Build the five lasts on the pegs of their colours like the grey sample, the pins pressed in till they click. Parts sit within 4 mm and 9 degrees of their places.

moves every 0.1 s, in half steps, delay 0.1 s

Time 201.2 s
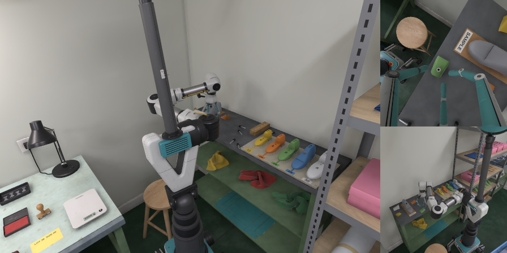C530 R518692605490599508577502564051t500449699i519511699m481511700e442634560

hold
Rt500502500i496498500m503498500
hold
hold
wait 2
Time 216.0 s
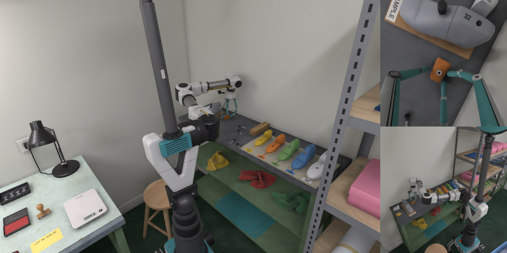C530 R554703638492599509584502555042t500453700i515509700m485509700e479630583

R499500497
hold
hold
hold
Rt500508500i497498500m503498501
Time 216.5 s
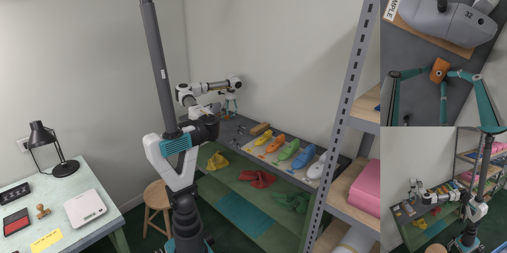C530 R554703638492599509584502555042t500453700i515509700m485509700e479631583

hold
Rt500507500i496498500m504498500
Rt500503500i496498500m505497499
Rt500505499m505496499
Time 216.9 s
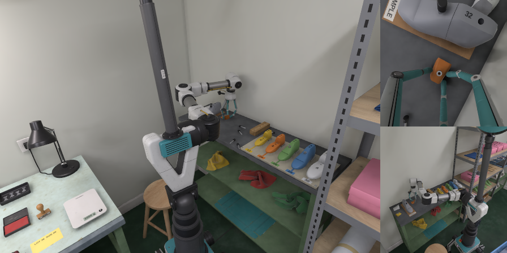C530 R554703638492599509584502555032t500460700i512507700m488507700e479631583

Rt500506499i496497500m505496499
Rt500508499i496496500m505495498
Ri496495499m506494498
Ri495493498m506493497
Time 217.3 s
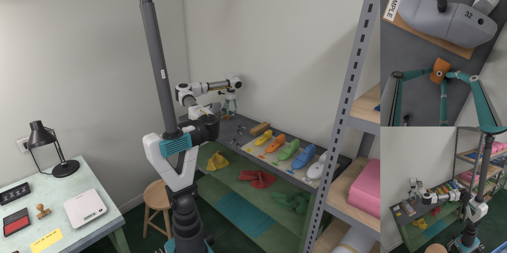C530 R554703638492599509584502555029t500461700i510507701m491506700e479631583

Ri495492497
Ri495491497m505493497
hold
hold
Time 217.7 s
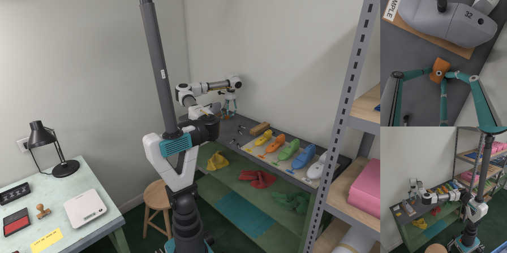C530 R554703638492599509584502555028t500460700i510506700m492505699e479631583

R502490488501496498500
R508482479501492498500
R514466463501486498500
R522450448501478498500
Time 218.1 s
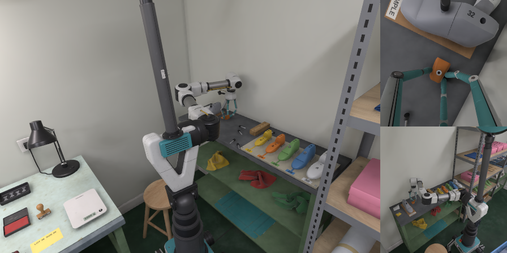C530 R555702636492599509582501557027t500460700i509505700m493505699e479630583

R530434428499468497500
R539422410499460497500e519448496
R545418393497454497500
R551420383497450497500
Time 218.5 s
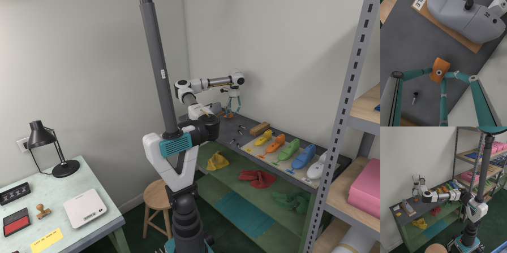C530 R560691624492599508570500572027t500460700i509505700m493505699e480622582

R554434375497446497500
R558450370497442497500
R560466365496440499500
R562478361496438499500
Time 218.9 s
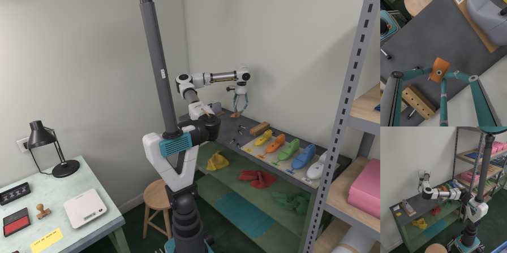C530 R570682601492600504542500591027t500460700i509505700m493505699e484614581

R562488359496436499500e553458501
R563494357498436499500e563454498
R562498354497434501500
R562498354497434501500
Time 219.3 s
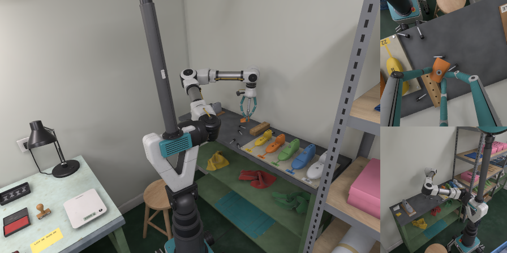C530 R581681579491600500509501600027t500460700i509505700m493505699e493607581

R564502355497434501500
R563506357497434501500
R561510356497436501500e590458487
R562514359497436501500e596460483
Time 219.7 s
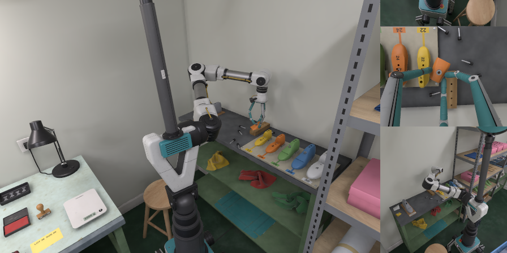C530 R589682560491600497478501598027t500460700i509505700m493505699e505600579

R558520366497440501500e595464481
R553524377497444503500
R544526397497454503500
R534524417497462501500
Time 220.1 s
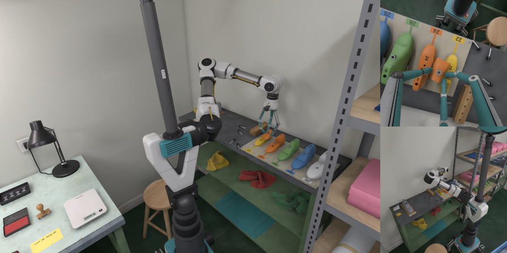C530 R598686540491599493450501586027t500460700i509505700m493505699e520594576

R522520442498474499500
R514516464498484499500
R505510481
hold
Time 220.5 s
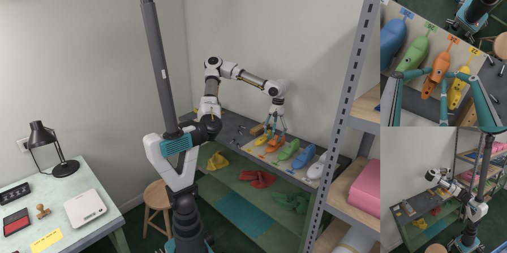C530 R601689533491599492440502580027t500460700i509505700m493505699e525593575

hold
hold
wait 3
R504502501499502502500
R507508505499502504500
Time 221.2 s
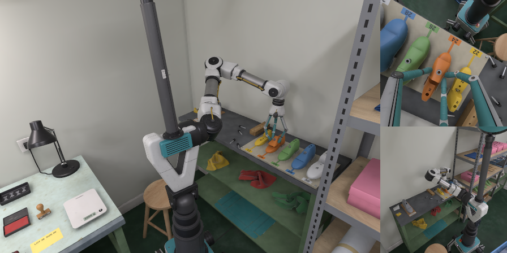C530 R602690533491599491440502580027t500460700i509505700m493505699e526593575

R514516509495506507500
R518520513495506509500
R518520513495506509500
R513516511
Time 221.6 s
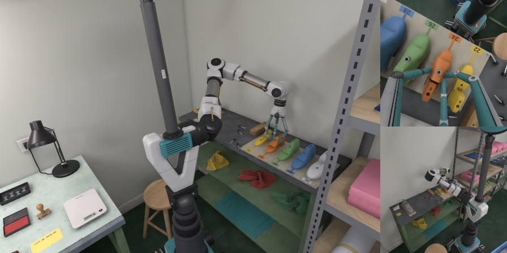C530 R604693535487599489442502582027t500460700i509505700m493505699e530596575

R509512505
R504506501
R503502499500502500500
R501500498
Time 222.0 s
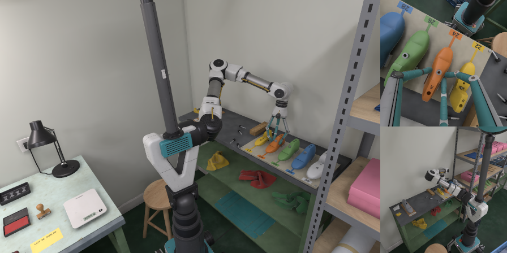C530 R605694536486598488443502582027t500460700i509505700m493505699e532597576

hold
hold
Rt500494500i503502499m497502499
Rt500493500
Rt500492500
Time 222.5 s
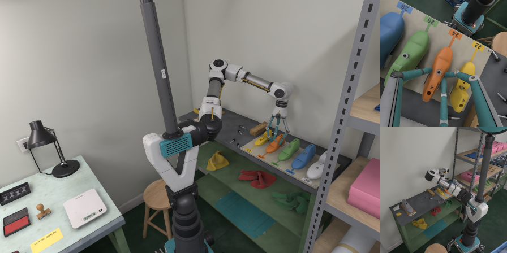C530 R605695536486598488444502583030t500457700i510505700m493505698e532597576

Rt500497500i504503500m496502500
Rt500501500i504503500m494503501
Rt500503500i505503500m494503501
Ri503502500m495502501
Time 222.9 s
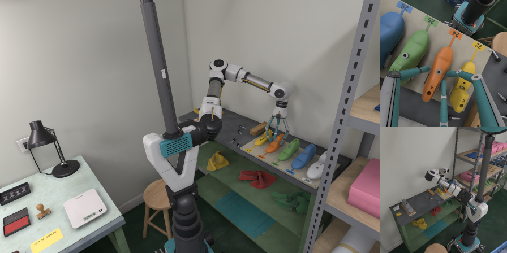C530 R605695536486598488444502583041t500453700i515508699m487508699e532597576

hold
hold
R499494497
R499488497
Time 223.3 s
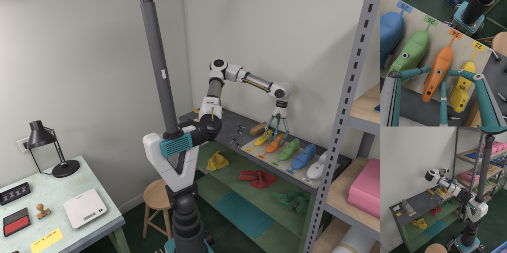C530 R605695536486598488444502583044t500455700i517510699m483510699e532597576

R499476497
R498462499500498500500
R491448507502496501500
R480438518502490501500
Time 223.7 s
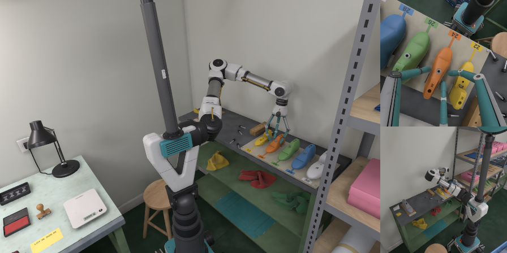C530 R605690536486598488443502582044t500455700i517510699m483510699e530596575

R465430536504484501500
R452428552504478501500
R436430572506470500500e413468493
R425434585508464501500
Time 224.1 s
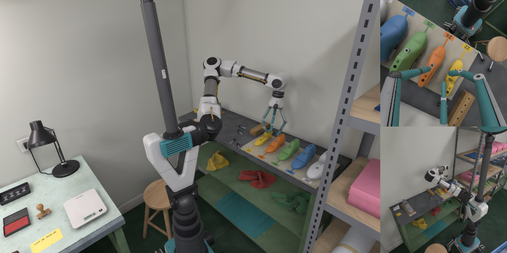C530 R597679546487599489433500574044t500455700i517510699m483510699e520592575

R414436596510460502500
R408438600508458501500
R406444606508458501500
R406450607508456501500
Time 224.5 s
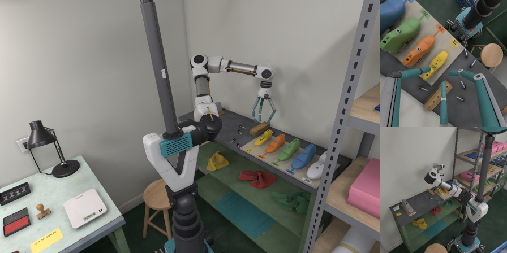C530 R585671560489599490420497560044t500455700i517510699m483510699e501588572

R406460607510456502500e409490476
R405468609510454502500e416492474
R402478610510454502500e423500477
R400488612508454501500e427506479
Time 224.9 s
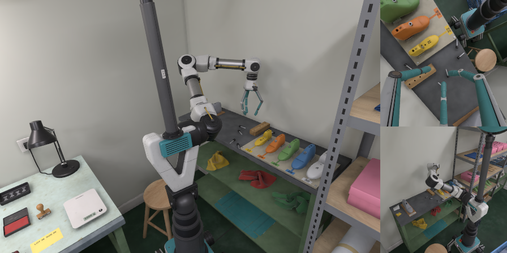C530 R571665577491599492408494538044t500455700i517510699m483510699e486586568

R399494613508452501500
R399496613508452501500
R399496613509452499500
R399496613509454499500
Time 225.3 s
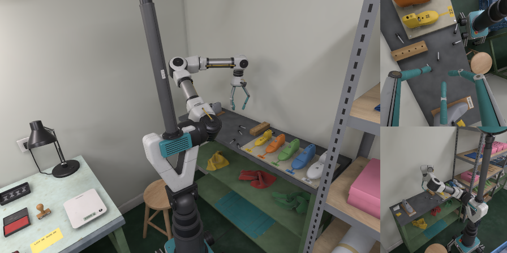C530 R553665598493600494401494510044t500455700i517510699m483510699e474588565

R399496613509454499500e460516491
R401496614507454498500e470516495
R402498612507452498500
R400498612507452498500
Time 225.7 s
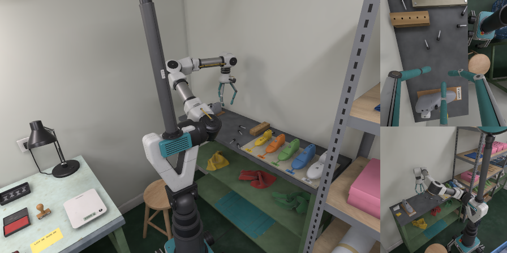C530 R538665616496600495401495484044t500455700i517510699m483510699e467591563

R400502612507452498500
R402508612507454498500
R403520609507454498500
R406534606506456500500
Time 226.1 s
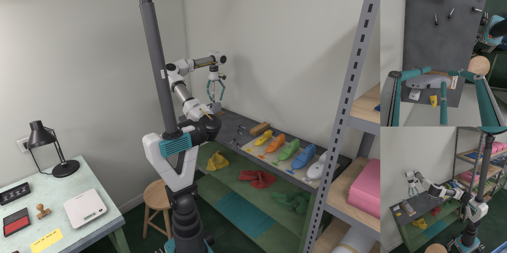C530 R525666632498600497407497463044t500455700i517510699m483510699e465595564

R410548603506456500500e507540526
R414560598505458498500
R414570596505460498500
R415576594505460498500
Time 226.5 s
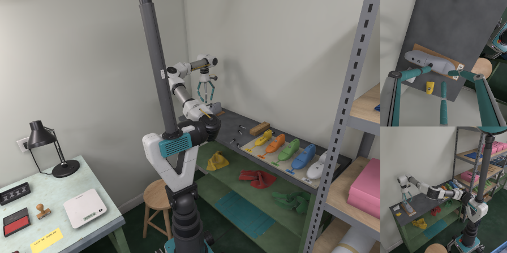C530 R511675648499600498418499442044t500455700i517510699m483510699e465602568

R418578593505462498500
R422576586505464498500
R430570576504468500500
R442558563504472500500
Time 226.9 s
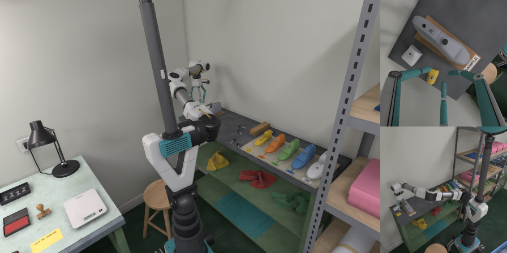C530 R499687662501600500431501427044t500455700i517510699m483510699e468612574

R456544548504480500500
R469528531503486499500
R481516516
R492504505502496501500
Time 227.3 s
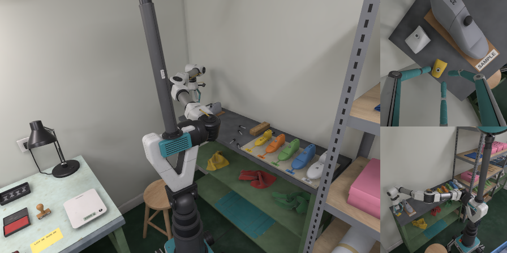C530 R493694669501600501439502421044t500455700i517510699m483510699e471618577

hold
hold
hold
hold
hold
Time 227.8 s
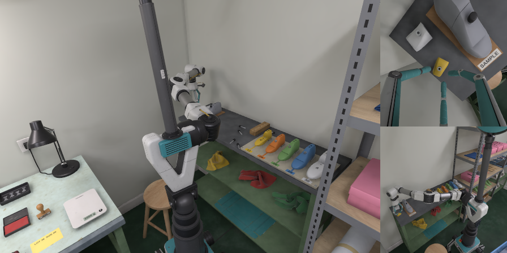C530 R493694670501600502439502421042t500455700i516509699m484509699e471618577

Ri498499500m501499500
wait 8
R499502497
R499508497
R501522498
R501532498
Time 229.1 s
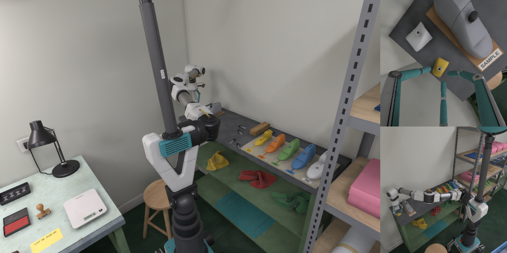C530 R493695670501600502439502421042t500455700i516509699m484509699e471618577

R501542498
R501542496
R500534496
R500522496
